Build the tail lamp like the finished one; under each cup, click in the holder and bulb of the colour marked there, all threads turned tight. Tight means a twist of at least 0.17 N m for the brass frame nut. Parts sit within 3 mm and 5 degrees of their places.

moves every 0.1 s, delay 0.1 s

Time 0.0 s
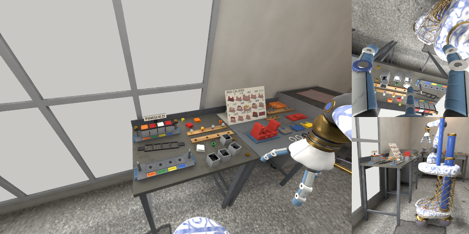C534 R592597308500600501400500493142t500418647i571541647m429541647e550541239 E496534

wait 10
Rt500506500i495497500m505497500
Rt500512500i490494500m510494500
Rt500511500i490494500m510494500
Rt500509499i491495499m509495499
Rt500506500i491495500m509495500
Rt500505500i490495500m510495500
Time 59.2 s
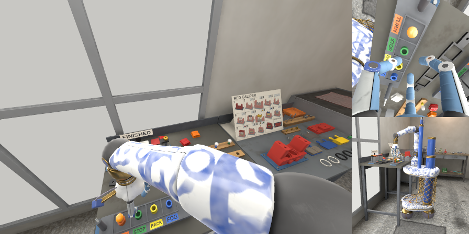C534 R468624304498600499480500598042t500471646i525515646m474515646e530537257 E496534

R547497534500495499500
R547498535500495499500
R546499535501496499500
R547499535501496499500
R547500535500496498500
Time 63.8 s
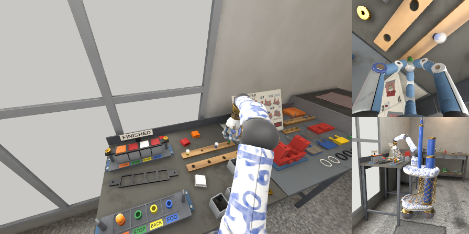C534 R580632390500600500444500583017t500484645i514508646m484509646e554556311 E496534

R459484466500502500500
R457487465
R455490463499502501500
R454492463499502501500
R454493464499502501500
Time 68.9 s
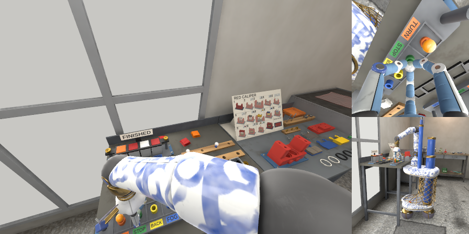C534 R463634295499600499458501591016t500484645i513507645m484508645e528537260 E496534

Rt500523487i472484479m528484480
Rt500508496i489494494m511494495
Rt500499500i500501500m500500501
Rt500499500i501501500m499501500
R501491500t500499499i501501499m499501499
R501485501t500499499i501501499m499501499
R504483505t500495500i506503500m495503500
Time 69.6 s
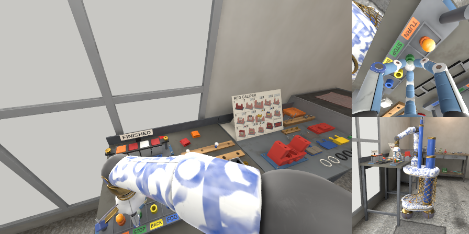C534 R463633295499600499458501591021t500481645i515508646m483509645e529537259 E496534

R508485512t500491501i510506501m493505501
R516486522t500491501m493504501
R523489532500501499500t500494501i506504501
R529492540m498502501
R531495544m499501501
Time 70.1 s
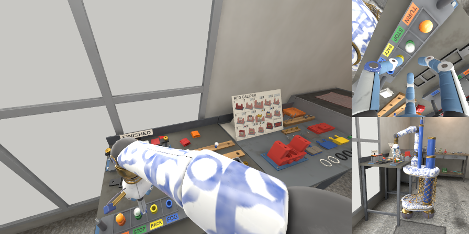C534 R469625304499600499459501591040t500472646i524514646m475514646e530537256 E496534

R533497545
R533499546
R532501546
R532502546
R533503547
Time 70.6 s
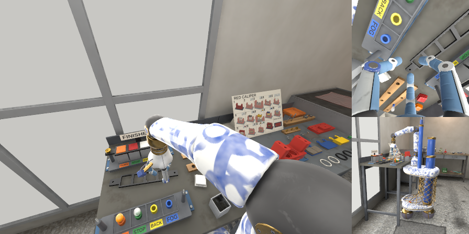C534 R486623327499600499459501591043t500471646i525515646m474515647e530537264 E496534

R533504546
R532506546
R532507546
R531509545
R530511543
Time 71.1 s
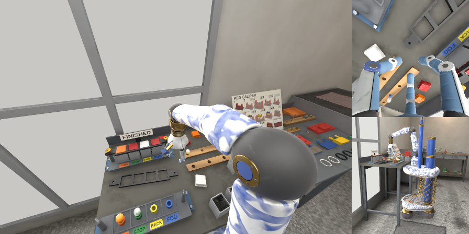C534 R503626352499600499459501591043t500471646i525515646m474515647e533539281 E496534

R526513538
R521514531e511510527
R514514522
R508513513
R503509505
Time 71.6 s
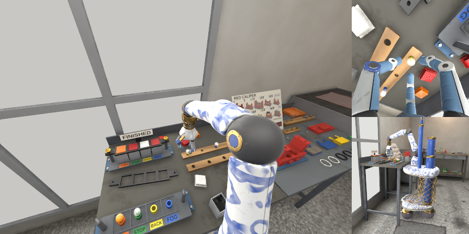C534 R515632370499600499459501591043t500471646i525515646m474515647e538545296 E496534

hold
R500500500
hold
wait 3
R500500499
hold
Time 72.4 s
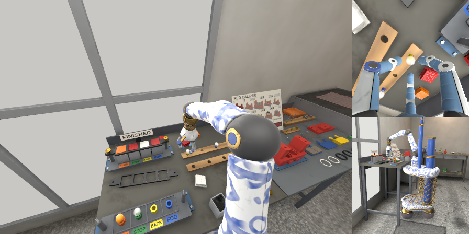C534 R516635371499600500459500591043t500471646i525515646m474515647e538545298 E496534

hold
hold
R500507500t500504500i496498500m505497499
R500514500
R500515500t500504500i496498500m505497500
R500510500t500504500i496498500m504498500
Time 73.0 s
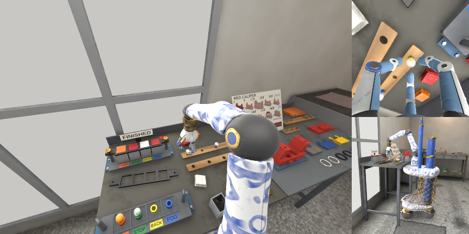C534 R516638371499600499459500591035t500474646i522513647m478513646e538546299 E496534

R500505499t500504500i496498500m504498500
R500502500t500504500i496498500m504497500
R500501500t500504500i496497500m504498500
R500500500501499500500t500504500i496497500m504498500
Rt500504500i496497500m504498500
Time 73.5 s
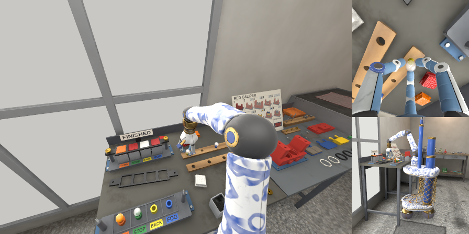C534 R516641371499600500459500591024t500479646i518510647m483510647e538546299 E496534

R500498500500500500500t500504501i500501500m500501500
R500492500t500503499i494497497m506497497
R499485499t500510494i484491491m515491491
R496481493t500516490i476486485m523486485
R492481485t500517490i476486484m524486484
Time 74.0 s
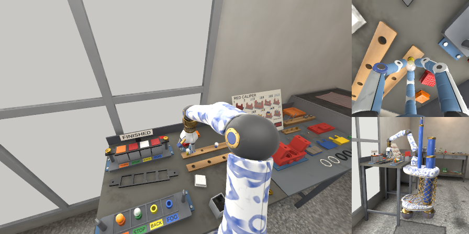C534 R516637371499600500459500591019t500483646i516509647m485509646e538545298 E496534

R486481473m523487485
R480482462
R475484455
R473486451
R473488450
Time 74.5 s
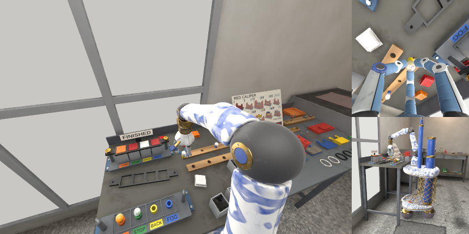C534 R508628355500600501458499591018t500483645i516508646m485508646e534540283 E496534

R473490449
R472492448
R472494448
R472496449499501501500
R472497449
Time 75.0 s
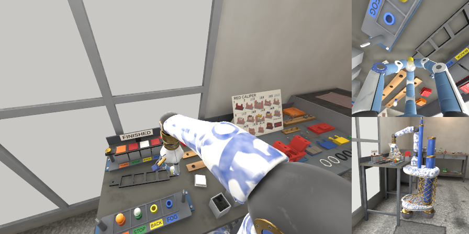C534 R494623329500600501458499591018t500483645i516508646m485508646e531537260 E496534

R473500450
R474503453
R479506462
R483509471
R490512482e498501496
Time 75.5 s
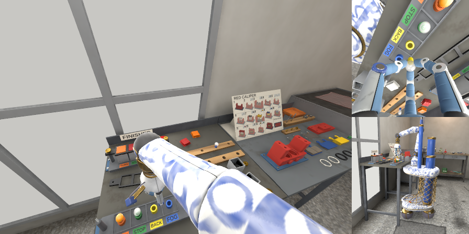C534 R481624304500600501459499591018t500483645i515508646m485508646e531539244 E496534

R495513491e497500501
R498509498e498500503
hold
R500500500i476487485m523488486
hold
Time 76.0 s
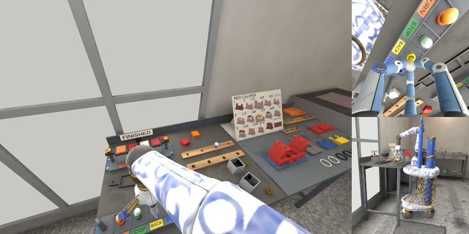C534 R478629299500600500459500591018t500483645i515508646m485508646e530539243 E496534

R500500500t500520489i472485481m527486482
R500503500t500527482i464480469m535481470
R500506501499499500500t500528482i463479468m536480469
R500507501t500528481i463479467
R500506501m536480469
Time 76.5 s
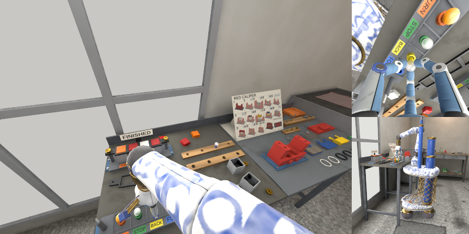C534 R478630299499600499459501591017t500484645i515508646m486508646e530539245 E496534

R501506500
R501508500
R500511499
R500512499
R500511499
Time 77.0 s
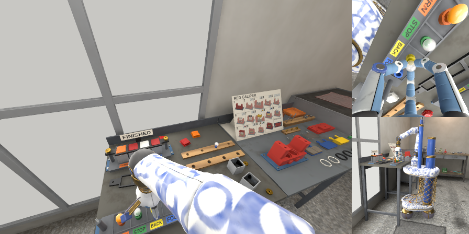C534 R478634300499600499458501591017t500485644i515509646m486509645e530538247 E496534

R500513500
hold
hold
R500507499
R500503499
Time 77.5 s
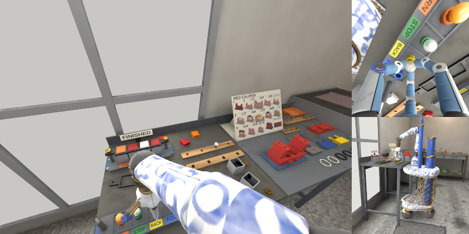C534 R477635300499600499459500591017t500484644i515508645m486508645e529538248 E496534

R500500499
R500497499
hold
hold
R500497500t500522487i470483478m529483478
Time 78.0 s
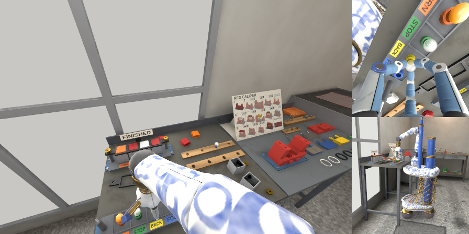C534 R478635299499600499458501591017t500484644i515508645m486508645e530538247 E496534

Rt500508497i489494495m511494495
Rt500499500i500501500m500501500
R500497499i501501500m499501500
R499491500t500499499m499501499
R500485501t500498499i501500499m499500499
R505483505t500494501i505503500m494503500
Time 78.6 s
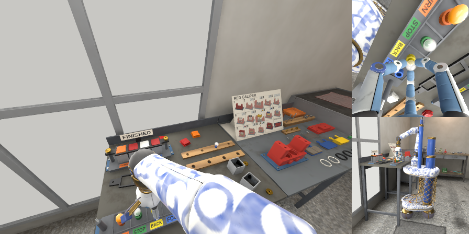C534 R478632300499600499458501591021t500482644i517510646m484510646e530538245 E496534

R511485511t500490502i508505501m491505501
R521487521i507505501
R529490529t500494501i505503500m495503500
R536492536
R539494539
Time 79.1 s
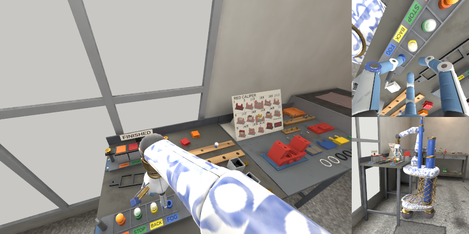C534 R486625308499600499458501591040t500472646i524514647m476514646e531539245 E496534

R541496541t500499500
R540498541
R540500541
R540500541
R541501541
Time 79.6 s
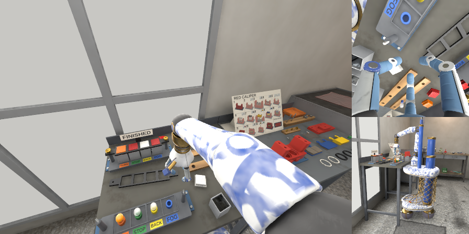C534 R506623329499600498458501591043t500470646i526515646m475515646e531537256 E496534

R541502542
R541503542
R540503542
R540504541
R540505541
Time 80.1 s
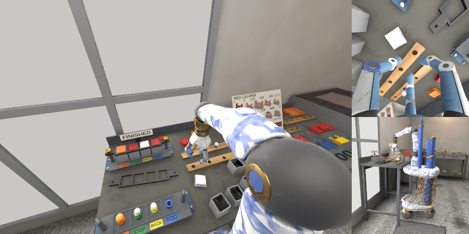C534 R527624350499600498458501591043t500470646i526515646m475515646e535538274 E496534

R540506542501500499500
R540507542
R539508541
R538510539
R534512535
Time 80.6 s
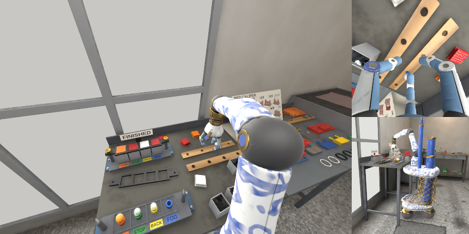C534 R548627371499600499458501591043t500470646i526515646m475515646e543544294 E496534

R528513530
R519513521e513514519
R511513513501500499500
R505508506
hold
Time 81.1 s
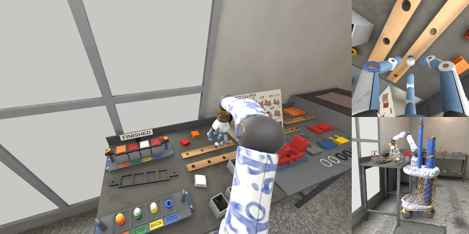C534 R561633385499600499459500591043t500470646i526515646m475515646e550552307 E496534

hold
hold
R500507501t500502500i498499500m501499500
R500514501t500504500i496498500m503498500
R500515501
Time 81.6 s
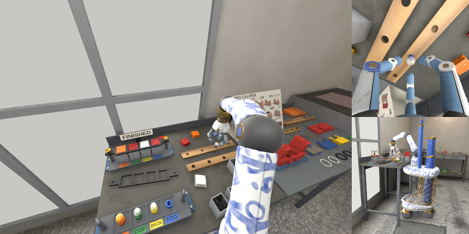C534 R561635385499600500459500591042t500471646i525515646m475515646e550552308 E496534

R500511500t500504500i496498500m503498500
R500507500t500504500i496498500m503498500
R500503500t500504500i496498500m503498500
Rt500504500i496498500m503498500
Rt500504500i496498500m503498500
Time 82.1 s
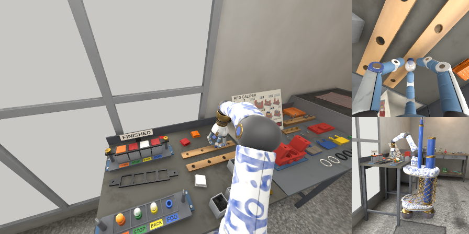C534 R561641386499600500459500591030t500477646i520512646m479512646e551554309 E496534

Rt500504500i496498500m503498500
Rt500504500i496498500m503498500
Rt500504500i496497500m504498500
R500499500t500500499i499499500m501500500
R500493500t500507497i491494495m509495496
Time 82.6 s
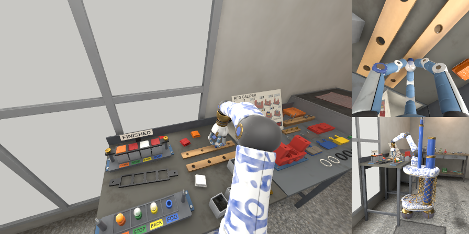C534 R561640386499600500459500591021t500482647i515509647m483510647e551553309 E496534

R499486500t500514493i482489489m518490490
R495482497t500519490i477486484m523487485
R489483493
R478484487t500517491i478487485
R467485480
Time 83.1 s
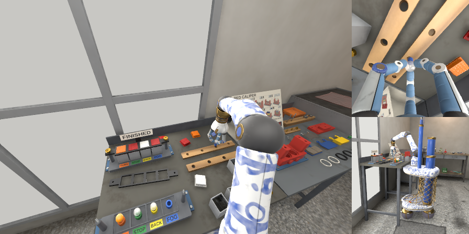C534 R556632383500600500459500591018t500483646i514508646m484509646e548550304 E496534

R460486474
R457487470
R457489468
R457490466
R459492464
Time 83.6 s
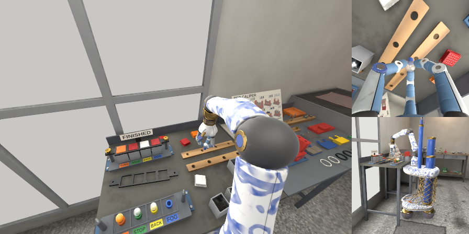C534 R537627369500600500459500591018t500483646i514508646m484509646e541543292 E496534

R461493462
R462494461
R462494459
R464495458
R466496456
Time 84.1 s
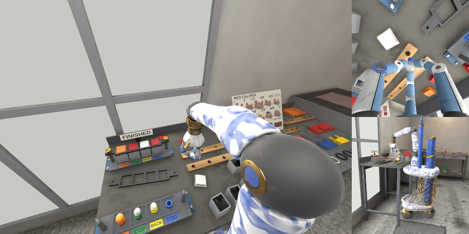C534 R517623348500600500458500591018t500483646i514508646m484509646e534538274 E496534

R468497455
R470498454
R471499453
R473501452
R477503454499500501500m521487486
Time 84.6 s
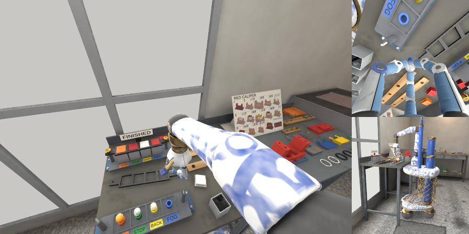C534 R501623324501600500459500591018t500483646i514508646m484509646e532537254 E496534

R480504456e499506465
R484507464e500506472
R488509472e501504481
R493511484499500501500
R497512493
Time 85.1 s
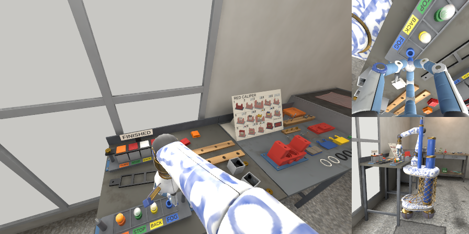C534 R493626305500600500459500591018t500483646i514508646m484509646e532540239 E496534

R499508498t500512495i484491491m514491492
Ri485491491
R500500500
Rt500512494
Rt500515492i482489488m518490489
R500503500499500500500t500521488i475485482m525486483
